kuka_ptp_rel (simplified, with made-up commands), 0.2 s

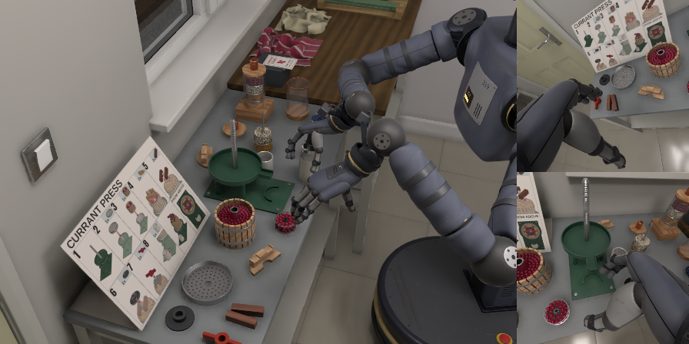R joints 61 13 -68 105 22 -113 132, 550 -5 156, 33 34 -88, 56 -82 -10, 72, tips 15 3 125, 23 90 125, 6 90 126, -10 41 66, -21 39 59. L joints 58 53 -33 112 55 -97 37, 549 292 269, 0 0 -100, -100 0 0, 96, tips 15 12 123, 21 -106 124, 4 -106 125, -13 -107 122, -28 -104 102. Torso joints 610. Camera 747 1150 1129, -5 -75 -65, -100 8 -2

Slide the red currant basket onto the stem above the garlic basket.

R: PTP_REL {A1 3.22, A2 -5.92, A3 -7.32, A4 -10.50, A5 1.26, A6 4.27, A7 3.48}
R: GRIP(72.1)
L: PTP_REL {A1 -0.05, A2 0.03, A3 0.01, A4 0.04, A5 0.00, A6 0.03, A7 0.02}
